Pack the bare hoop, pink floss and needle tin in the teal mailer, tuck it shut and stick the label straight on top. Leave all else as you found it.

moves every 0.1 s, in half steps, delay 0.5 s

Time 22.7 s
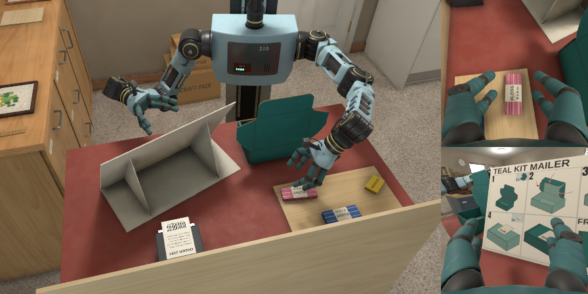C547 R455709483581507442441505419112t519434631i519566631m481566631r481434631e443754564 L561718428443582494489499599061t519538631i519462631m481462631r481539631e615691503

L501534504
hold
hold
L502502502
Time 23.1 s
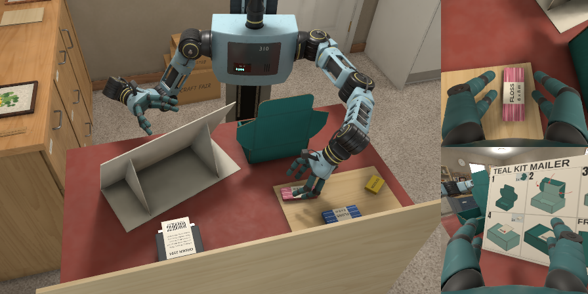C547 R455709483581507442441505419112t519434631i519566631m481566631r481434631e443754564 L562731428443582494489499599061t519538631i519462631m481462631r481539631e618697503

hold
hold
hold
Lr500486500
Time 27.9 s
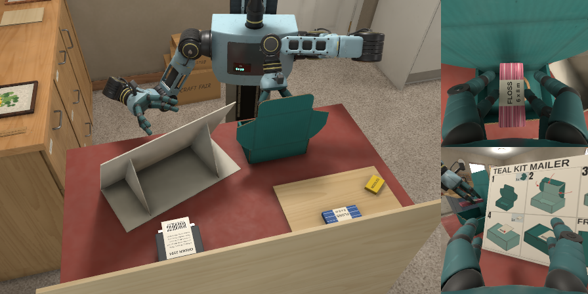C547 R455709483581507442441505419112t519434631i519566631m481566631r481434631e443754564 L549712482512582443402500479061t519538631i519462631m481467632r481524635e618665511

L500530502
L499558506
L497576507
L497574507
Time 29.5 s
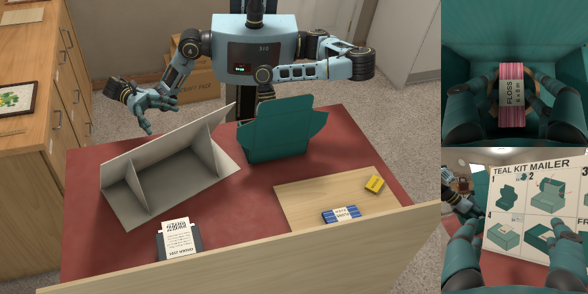C547 R455709483581507442441505419112t519434631i519566631m481566631r481434631e443754564 L548733482514582444403500476061t519538631i519462631m481467633r481523635e615673506

Lt500512500i500487500m500485499r500525496
Lt500506500i500493500m500489499r500523497
Lt500501500i500499500r500514498
L502480502t500498500e501484506
L502444502
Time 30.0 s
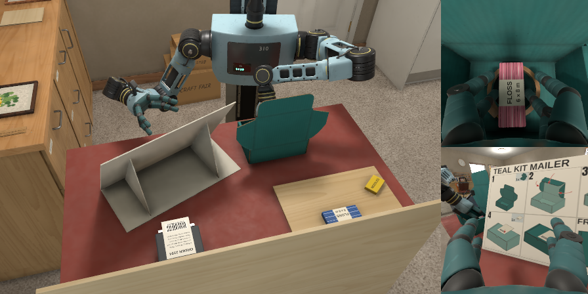C547 R455709483581507442441505419112t519434631i519566631m481566631r481434631e443754564 L548734482514582445403500476067t519542631i519459631m481464633r481526634e615673506

L505412505r500499500
L510396510r500499500
L523390525502500500500
L540386542506500501500
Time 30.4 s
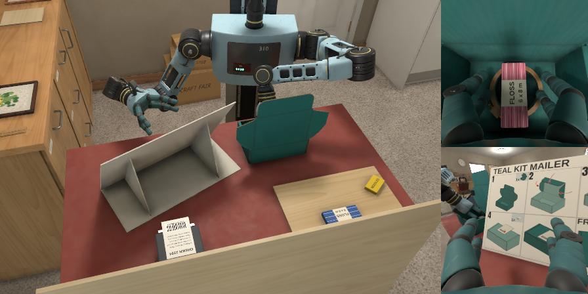C547 R455709483581507442441505419112t519434631i519566631m481566631r481434631e443754564 L548733482514582445403500476083t519550631i519451631m481452632r481549631e615673506

L558386555509500503500e560462553
L575390560511500502500e573456571
L592400551511498502500e582470577
L609414532508496501500e591494578
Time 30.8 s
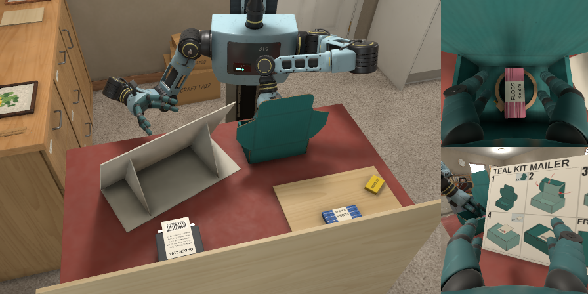C547 R455709483581507442441505419112t519434631i519566631m481566631r481434631e443754564 L549720483514582445403500476081t519549631i519451631m481451631r481549631e618666510

L615432508504492497500e586510574
L614452490495486495500e571512571
L610468477488480492500e559516561
L610478469484476491500
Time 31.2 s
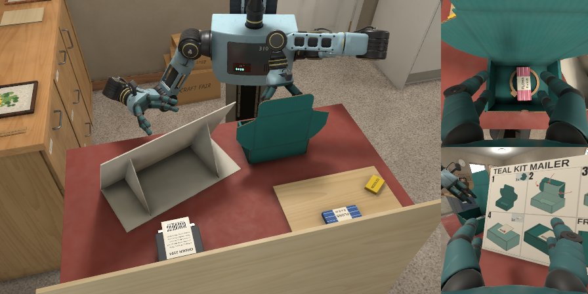C547 R455709483581507442441505419112t519434631i519566631m481566631r481434631e443754564 L558701491512585448403500476081t519549631i519452631m481451631r481549631e630659521

L616484457482476489500
L623490448480476489500
L626496442480476489500
L623502438480474489500
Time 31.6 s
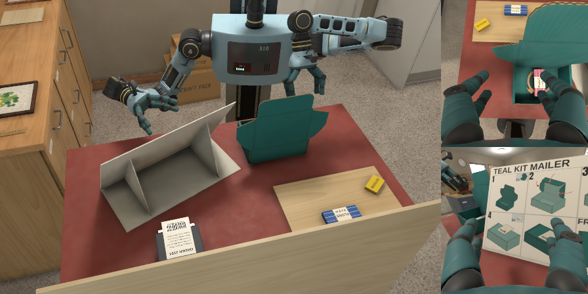C547 R455709483581507442441505419112t519434631i519566631m481566631r481434631e443754564 L577690492515585449404500472081t519549631i519452631m481451631r481549631e643661533

L615508435480474489500
L606514435480476487500
L598520430484476491500
L590530421489476494500e507520503
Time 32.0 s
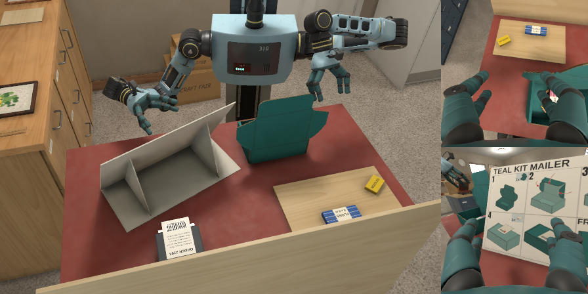C547 R455709483581507442441505419112t519434631i519566631m481566631r481434631e443754564 L596687484526579444409501460081t519549631i519452631m481451631r481549631e651669540

L580544411498476500500
L566560399505476507500
L546576392512476510500
L528588390515476514500
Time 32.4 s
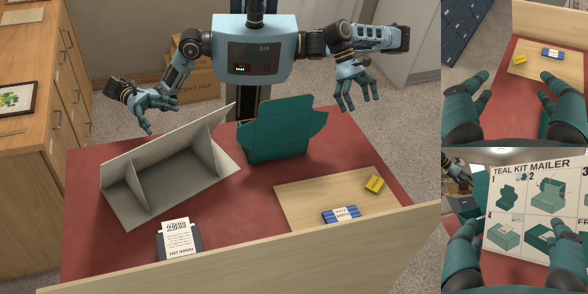C547 R455709483581507442441505419112t519434631i519566631m481566631r481434631e443754564 L615689473538571440415501447081t519549631i519452631m481451631r481549631e656676544

L513596388515476514500
L505600388515476514500
L500586409510480512500
L498556443505488507500
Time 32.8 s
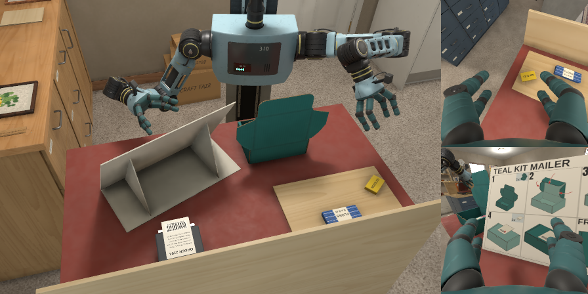C547 R455709483581507442441505419112t519434631i519566631m481566631r481434631e443754564 L628696458544572447423500436081t519549631i519452631m481451631r481549631e654677539

hold
hold
hold
hold
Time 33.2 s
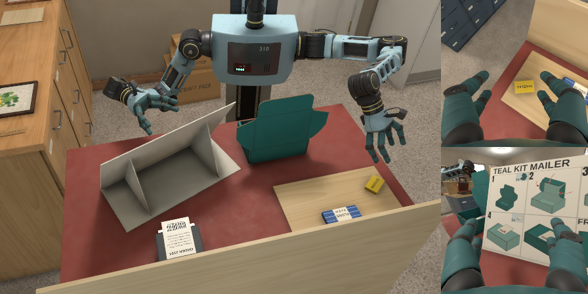C547 R455709483581507442441505419112t519434631i519566631m481566631r481434631e443754564 L630712440545581461433501426081t519549631i519452631m481451631r481549631e644677524

hold
hold
hold
hold
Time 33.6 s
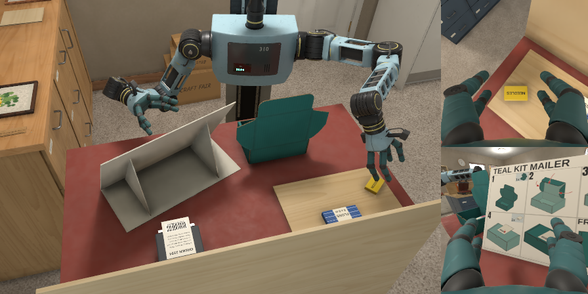C547 R455709483581507442441505419112t519434631i519566631m481566631r481434631e443754564 L630717435544582464436501423081t519549631i519452631m481451631r481549631e642678522

hold
L496532503500498500500
L494564503
L492582503
L494578501
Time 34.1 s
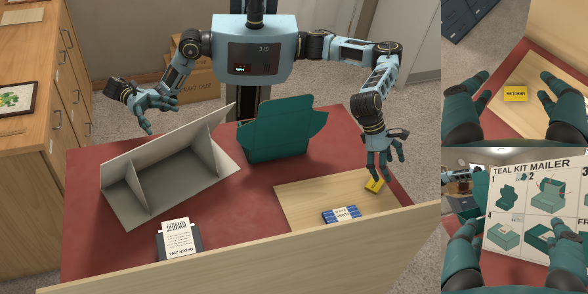C547 R455709483581507442441505419112t519434631i519566631m481566631r481434631e443754564 L630717435544582463436500423081t519549631i519452631m481451631r481549631e642678522

L496566503
L498554502
L499536504
L500518502
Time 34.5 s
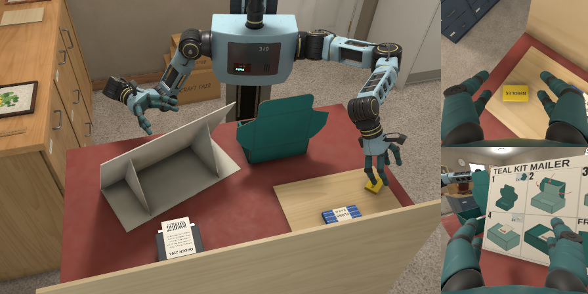C547 R455709483581507442441505419112t519434631i519566631m481566631r481434631e443754564 L629725435545582464436501423081t519549631i519452631m481451631r481549631e643681521

hold
L500500502
hold
hold
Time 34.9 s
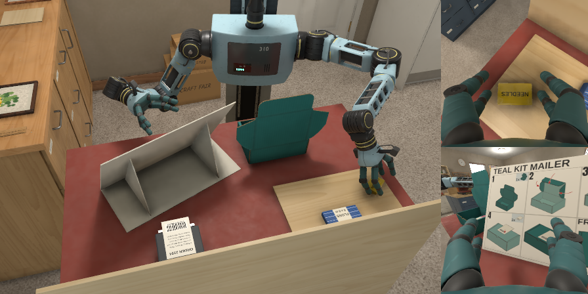C547 R455709483581507442441505419112t519434631i519566631m481566631r481434631e443754564 L629735435545582464436501423081t519549631i519452631m481451631r481549631e643684521

Lm500515500
Lm500518501
Lm500518500r500486500
Lm500499500r500482501
Lm500508499
Lm500514500r500485500
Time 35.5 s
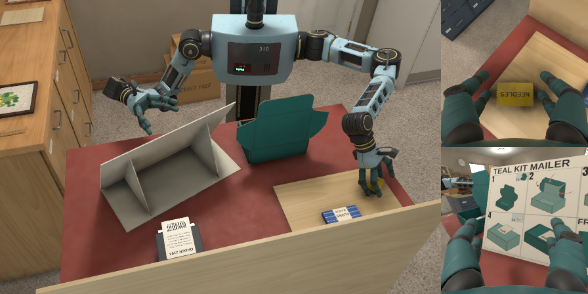C547 R455709483581507442441505419112t519434631i519566631m481566631r481434631e443754564 L629736435544582464436500423081t519549631i519452631m481453632r481549631e643685521

Lm500515500r500483499
Lr500482498
Lr500481498
Lr500482498
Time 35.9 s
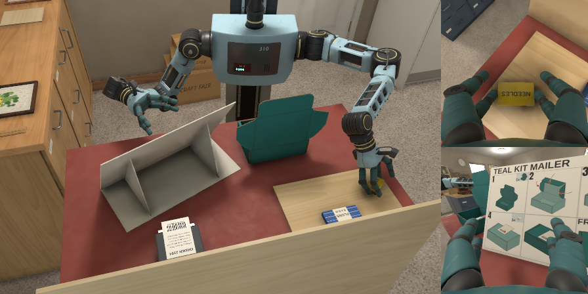C547 R455709483581507442441505419112t519434631i519566631m481566631r481434631e443754564 L629735435544582464436500423081t519549631i519452631m481461632r481540632e643684521

hold
Lm500514499
hold
hold
L502470502
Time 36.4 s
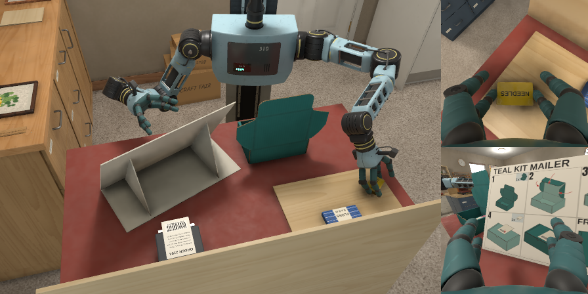C547 R455709483581507442441505419112t519434631i519566631m481566631r481434631e443754564 L628735435544582464436501423081t519549631i519452631m481463633r481539632e643684521

L501436506
L494402523500504500500
L484386547500510500500
L475380569500518500500
L470378586500522500500
L466378595500524500500e530466554
L462382598502524500500
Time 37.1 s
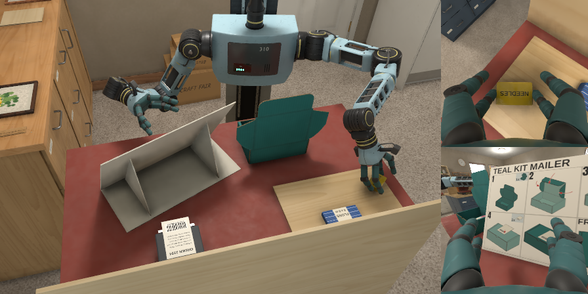C547 R455709483581507442441505419112t519434631i519566631m481566631r481434631e443754564 L629727436544582464436501423081t519549631i519452631m481462633r481538632e643682522

L456394599502524500500
L448410600502524500500
L437428602504526499500
L425446606504528501500
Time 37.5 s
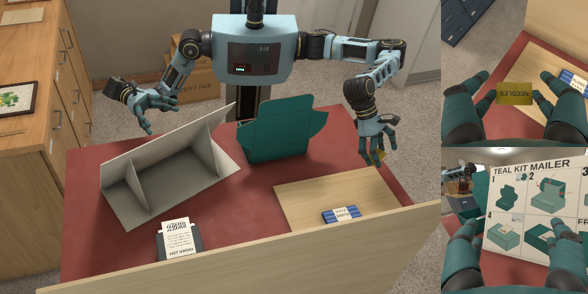C547 R455709483581507442441505419112t519434631i519566631m481566631r481434631e443754564 L624707448540582458428500431081t519549631i519452631m481462633r481538632e649677530

L411466609504532501500
L401484609504532501500
L394504602506532501500e487474496
L388520591507532503500e480470487
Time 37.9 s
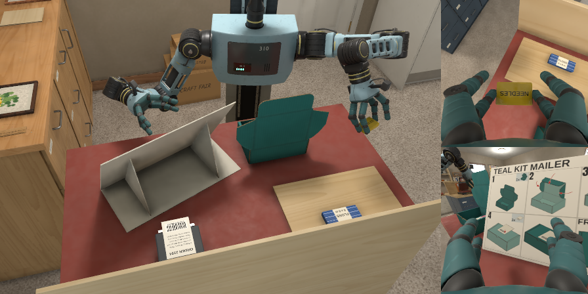C547 R455709483581507442441505419112t519434631i519566631m481566631r481434631e443754564 L615691464533581453418500442081t519549631i519452631m481462633r481538632e652673537

L384536571507530503500e469466475
L383546553505526503500
L381558529502518502500
L379568507
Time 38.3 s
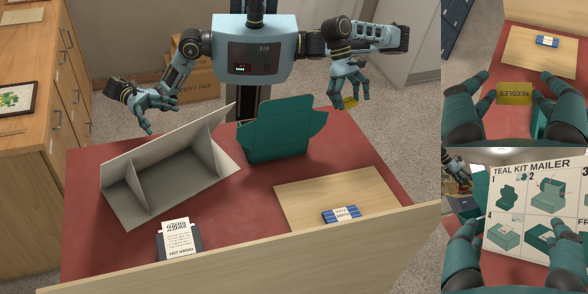C547 R455709483581507442441505419112t519434631i519566631m481566631r481434631e443754564 L599688482524582448409501458081t519549631i519452631m481462633r481538632e651670538

L379580482500506500500
L378588466498504500500
L379594456496504503500e388498418
L387590455496504503500e390506430
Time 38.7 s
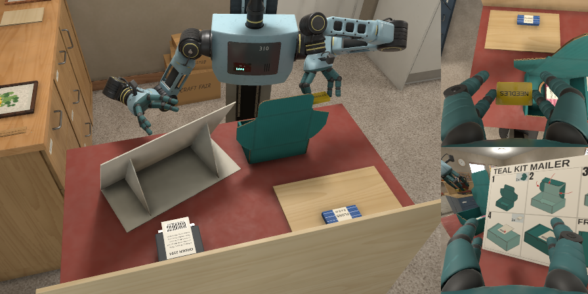C547 R455709483581507442441505419112t519434631i519566631m481566631r481434631e443754564 L580694491516583447404501472081t519549631i519452631m481462633r481538632e645664532

L419566467
L456536483498504502500
L485512496
hold
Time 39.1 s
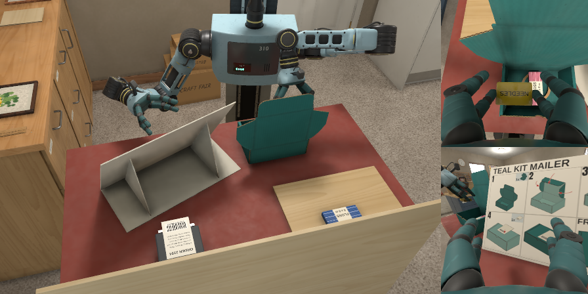C547 R455709483581507442441505419112t519434631i519566631m481566631r481434631e443754564 L560708486516583446403502474081t519549631i519452631m481462633r481538632e627661518

hold
hold
L500532502
L501564504
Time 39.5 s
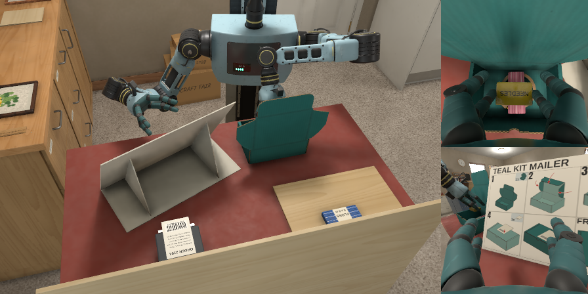C547 R455709483581507442441505419112t519434631i519566631m481566631r481434631e443754564 L549716481515582445403501475081t519549631i519452631m481462633r481538632e617662512

L501578504
L501568504
L503544504
hold
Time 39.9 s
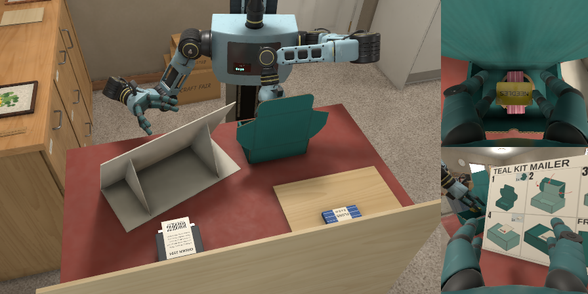C547 R455709483581507442441505419112t519434631i519566631m481566631r481434631e443754564 L549717482514582445403501476081t519549631i519452631m481462633r481538632e617663512

hold
hold
hold
Lm500511499r500488499
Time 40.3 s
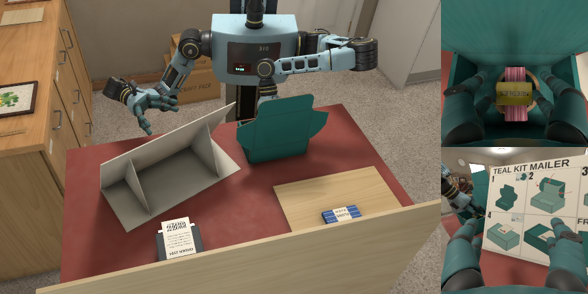C547 R455709483581507442441505419112t519434631i519566631m481566631r481434631e443754564 L549729482514582445403501476081t519549631i519452631m481462633r481538632e616667509

Lm500504500r500496500
Lt500501500i500499500m500499500r500501500
Lt500504500i500496500m500497500r500503500
Lt500502500i500498500m500496500r500504500
Li500499500m500497500
L502494502m500494500r500506500
L500470502m500493499r500509499
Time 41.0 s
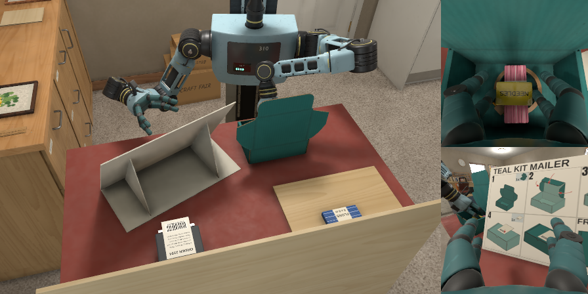C547 R455709483581507442441505419112t519434631i519566631m481566631r481434631e443754564 L549730482514582445403501476081t519549631i519451631m481461633r481539632e616667509

L500444502m500493499
L500422502
L502414502m500497499
L502406502m500498499
L502406502i500499500
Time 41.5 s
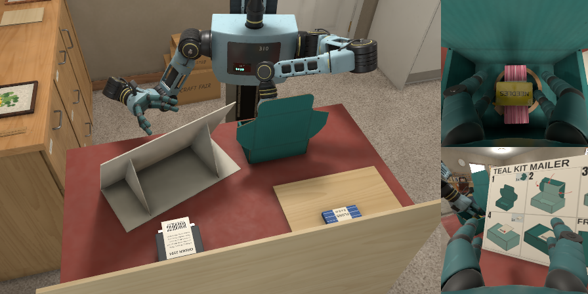C547 R455709483581507442441505419112t519434631i519566631m481566631r481434631e443754564 L549730482514582445403501476085t519551631i519449632m481456633r481544632e616667509

L500430502
L502460502
Lr500501500
L502496502
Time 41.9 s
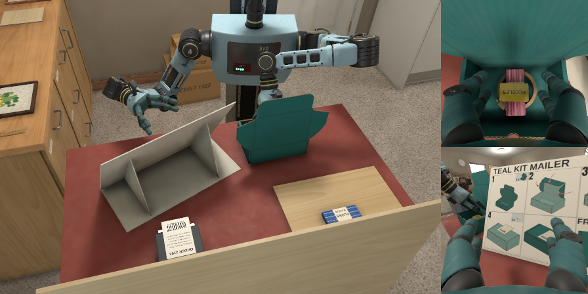C547 R455709483581507442441505419112t519434631i519566631m481566631r481434631e443754564 L549717482514582445403500476085t519551631i519450632m481450632r481550631e618662512

hold
hold
B497501503
B487505512
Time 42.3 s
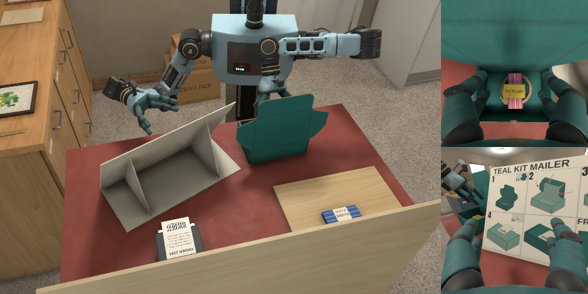C547 R455709483581507442441505419112t519434631i519566631m481566631r481434631e443754564 L549707482514582445403500476085t519551631i519449632m481449631r481550631e618660514

B473510525
B459514537
B450517545
B445519550
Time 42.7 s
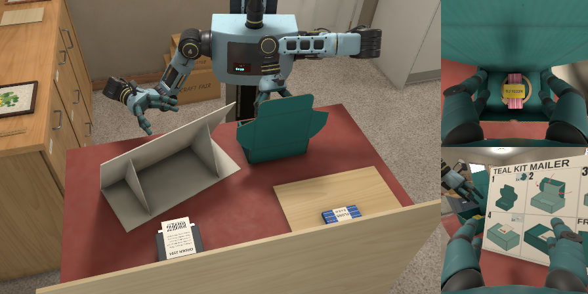C547 R455709483581507442442505419112t519434631i519566631m481566631r481434631e443754564 L549706482514582445403501476086t519551631i519449632m481449631r481551631e618660514

B446519550
B450517547
B458514539
B469511528
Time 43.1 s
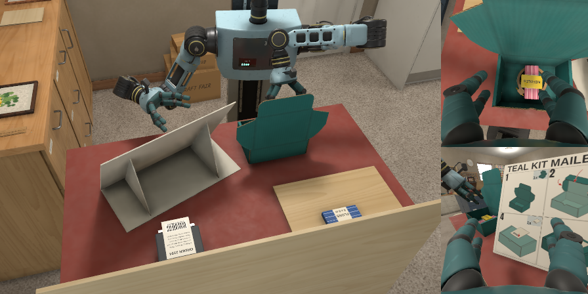C547 R472709492586507450450505414112t519434631i519566631m481566631r481434631e452754571 L566706500520582447406500466086t519551631i519449632m481449631r481551631e631659539

B484506515
hold
hold
hold
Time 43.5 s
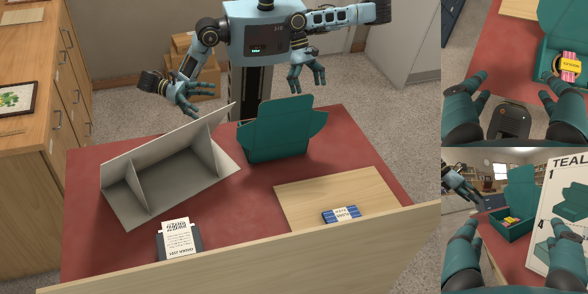C547 R493709506592507463462505408112t519434631i519566631m481566631r481434631e462754581 L585706527527582450411500453086t519551631i519449632m481449631r481551631e644660573

hold
hold
hold
hold
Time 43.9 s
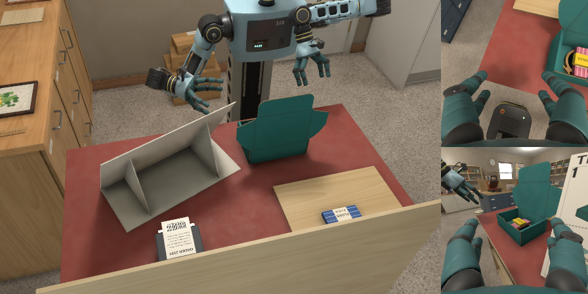C547 R497709508593507465465505407112t519434631i519566631m481566631r481434631e464754583 L588707531528582451413501451086t519551631i519449632m481449631r481551631e646660580

hold
hold
hold
R497482482505508507500t500507500i500493500m500493500r500507500 L512488486505490519500t500494500i500506500m500506500r500494500
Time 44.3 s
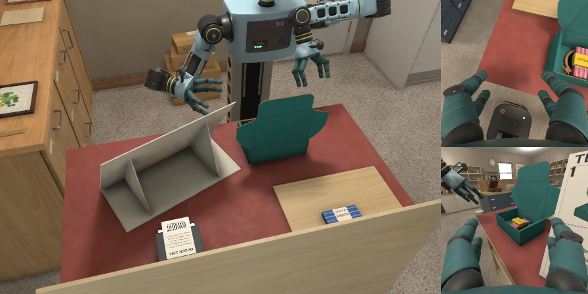C547 R497709508593507465465505407112t519434631i519566631m481566631r481434631e464754583 L588706532528582450413500451086t519551631i519449632m481449631r481551631e646660580

R491466461513516516500t500512500i500488500m500488500r500512500 L523478468510480537500t500489500i500510500m500511500r500489500
R488454445518522521500t500511500i500489500m500489500r500511500 L533470454515472552500t500489500i500510500m500511500r500489500
R490454443521524525500t500511499i500489499m500489499r500511499 L536468449516470556500t500489500i500510500m500511500r500489500
R496460454521524525500t500511500i500489500m500489500r500511500 L538466449516470558500t500488500i500511500m500511500r500489500
R505468469520526523500t500511500i500489500m500489500r500511500 L536466449516470556500t500488500i500511500m500511500r500489500
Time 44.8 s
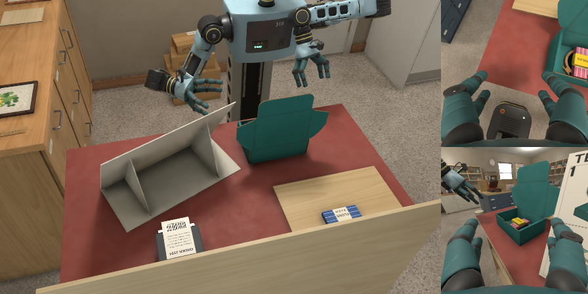C547 R497709508593507465464505407112t519434631i519566631m481566631r481434631e463754582 L588706531528582451413500451085t519550631i519449632m481449631r481551631e646660580

R514480485520528521500t500512500i500488500m500488500r500512500 L536466449516470556500t500488500i500511500m500512500r500488500
R522490498518530521500t500512500i500489500m500489500r500511500 L538468451516470556500t500488500i500512500m500512500r500488500
R530498511518530519500t500512500i500489500m500489500r500511500 L536468451516470558500t500494499i500513499m500511499r500489499
R536506520518530519500t500512500i500488500m500488500r500512500 L538468451516468558500t500496499i500506499m500506499r500494499
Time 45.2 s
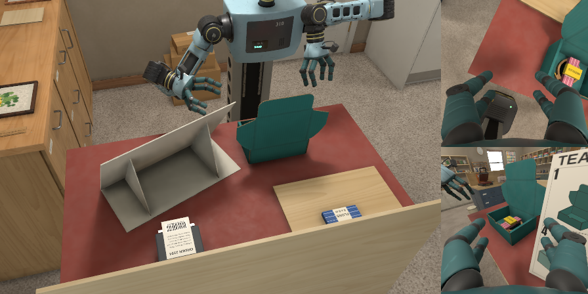C547 R495703499587522457454510412086t519449631i519552631m481552631r481448631e453744574 L592702524510592461424482438060t519537631i519460632m481461631r481539632e653665582

R541512527520530519500t500511500i500488500m500488500r500512500 L536470449516468558500i500503499m500502499r500498499
R544516533520528519500t500505500i500489500m500489500r500511500 L536470449516470556500t500494499i500507498m500507498r500493498
R546520533520528519500t500504500i500494500m500494500r500506500 L536470451516470556500t500499500i500503500m500502500r500498500
R548520528519528517500t500503499i500496499m500496499r500504499e474450480 L534470451516470556500t500494498i500511497m500511497r500489497
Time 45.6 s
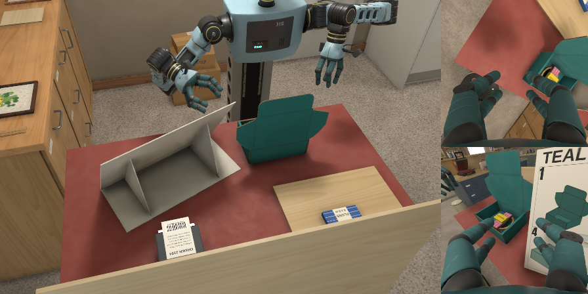C547 R497700495576539447439513422058t519464631i519539631m481539631r481461631e447738572 L597697515485594471445467423032t519522631i519473632m481475632r481525632e656670583

R547522522519528517500t500509498i500488497m500488497r500512497e475436472 L534470451516468558500t500502501i500499501m500499501r500501501
R547520514519528517500t500501500i500498500m500498500r500501500e477422461 L534470451516468558500i500498501
R547526502520528519500e487412447 L534472451516468558500
R547530488520528519500t500496501i500504501m500504501r500496501 L534472451516470556500
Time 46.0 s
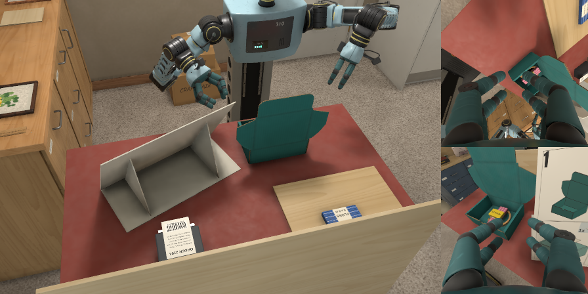C547 R503703499561553441425513435035t519475631i519526632m481526632r481474632e442732572 L602691507459588475471462412021t519518630i519481630m481481630r481519630e657675582

R545534468520528519500 L534472451518470556500
R544532452520528519500 L532472452518468556500
R545532441520528521500 L532472452518468558500
R545530443518526519500 L531474456515470554500
